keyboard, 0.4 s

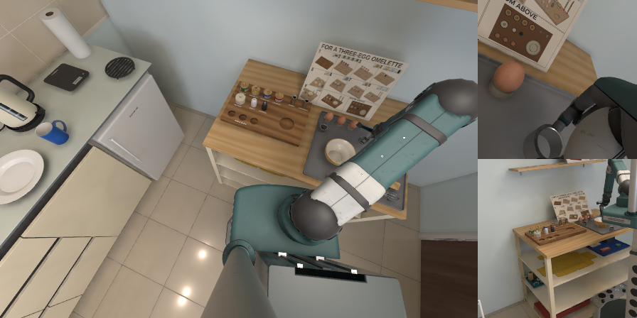R 643 796 448, 0 100 0, 77 0 64, 23, tips 15 20 124, 15 71 125, 7 44 64. Base. Camera 1727, 0 92 39, 100 0 0

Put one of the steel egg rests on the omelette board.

> a83 r31 w23 q7 x15
